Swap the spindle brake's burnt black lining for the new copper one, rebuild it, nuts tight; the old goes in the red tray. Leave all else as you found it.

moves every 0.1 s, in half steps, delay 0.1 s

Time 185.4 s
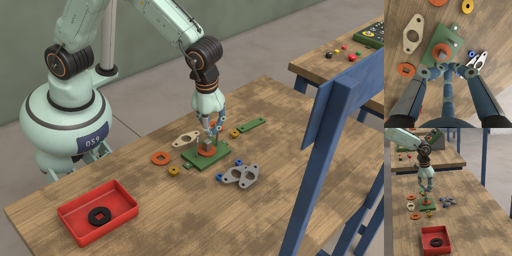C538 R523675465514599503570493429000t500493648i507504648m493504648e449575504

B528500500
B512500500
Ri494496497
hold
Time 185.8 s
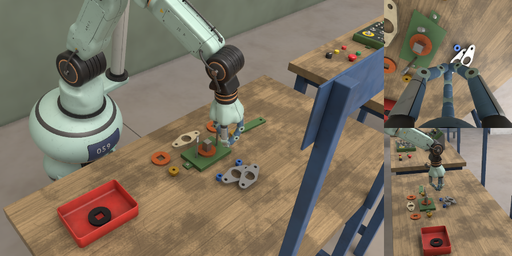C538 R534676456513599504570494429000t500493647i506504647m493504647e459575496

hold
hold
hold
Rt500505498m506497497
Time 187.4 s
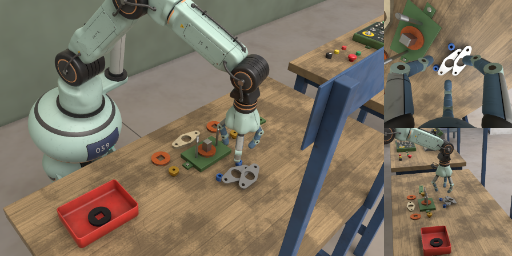C538 R542679452500600508577505437066t500459647i535521647m465521646e471586490

R520508488502492507500
R520508488502492507500
R523508488501494508500
R523508488501494508500
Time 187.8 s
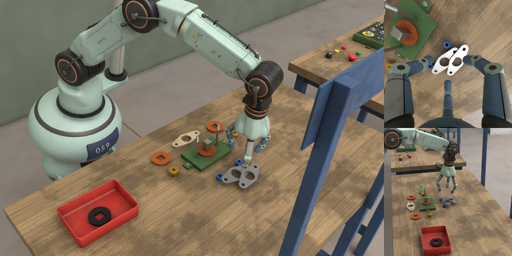C538 R547681449494599510580511441067t500459647i536521647m464521646e477593487

R522508487502492507500
R522508487501492508500
R520512488501490511500
R521514491501488511500
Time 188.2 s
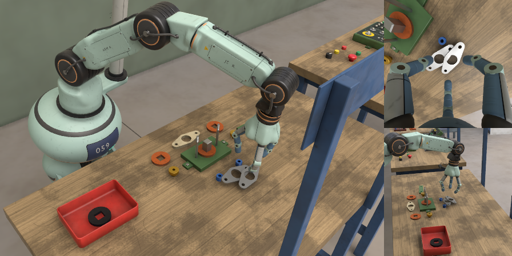C538 R551683446487599510583517446067t500459647i536521647m464521646e485603484

R516518493501492508500
R511520493
R507524495
R503524497
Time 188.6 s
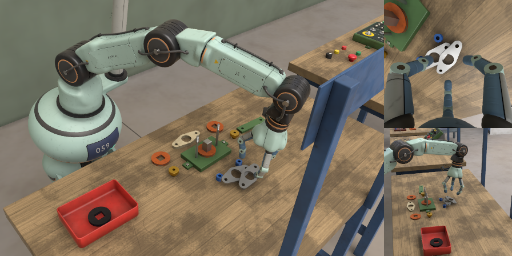C538 R554687445481598510584521450067t500459647i536521647m464521646e491614482

R500524500
R497520500
hold
R500502500
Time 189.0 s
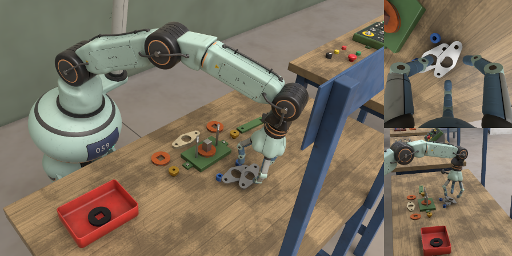C538 R554691445481598510584521450067t500459647i536521647m464521646e491616481

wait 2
R500502500
R497508500
R496510499500502500500
R496510499
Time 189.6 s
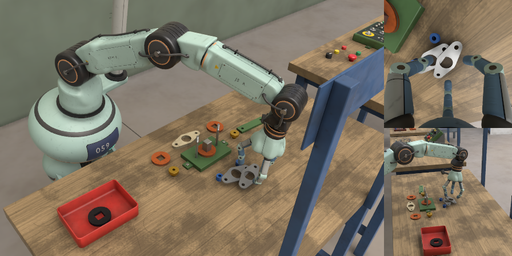C538 R554692445481598510584521450067t500459647i536521647m464521646e491615481

R498510499
R498512499500500497500
R497512500
R496510502
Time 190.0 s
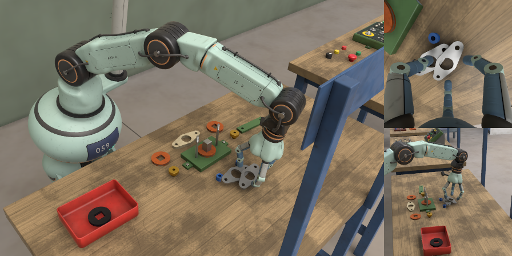C538 R553695444482598510584520449067t500459647i536521647m464521646e491615481

R499510502
R499512502
R499510502
hold
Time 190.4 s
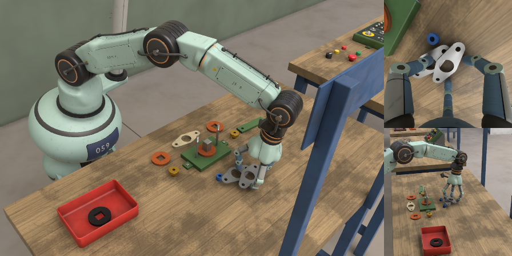C538 R553697445483598510584520449067t500459647i536521647m464521646e490614481

hold
hold
Rt500505500i496497500m504498500
hold
Rt500505500i496497500m504498500
